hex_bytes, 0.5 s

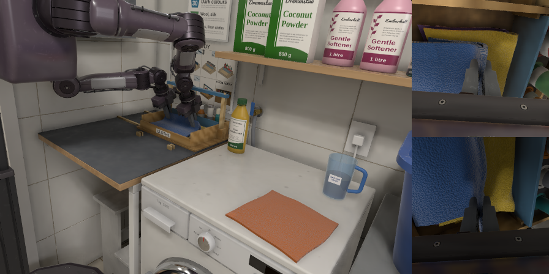R -20 396 1227, 25 92 30, 59 -39 71, 5. L -143 396 1327, 25 92 30, 59 -39 71, 5. Base. Camera 1321, 3 35 94, 100 -8 0

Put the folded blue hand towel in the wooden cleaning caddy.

8058A58F1800800800F907F88B18F1800800800F8E800800800
